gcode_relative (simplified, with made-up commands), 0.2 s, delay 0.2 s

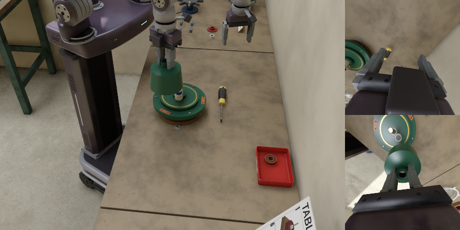R 420 -139 291, 0 -1 -100, 100 -6 0, 30. L 478 262 204, -1 1 -100, 69 72 0, 94. Base. Camera 1014 -917 944, -44 60 -67, 81 59 -1

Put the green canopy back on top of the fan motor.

T1 G91 G1 X-4.4 Y37.4 Z-14.4 A0.0 B0.0 C0.0 S0.0
T2 G91 G1 X0.1 Y0.4 Z-0.1
